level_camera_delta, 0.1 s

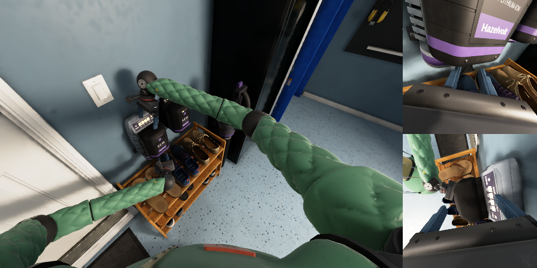R -273 571 582, -18 96 -21, -75 0 66, 110. L -245 859 553, -29 21 93, 95 -1 30, 40. Camera 1085, 0 76 65, 100 0 0

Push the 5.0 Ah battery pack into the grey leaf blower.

R501501501500500500500 L500500500
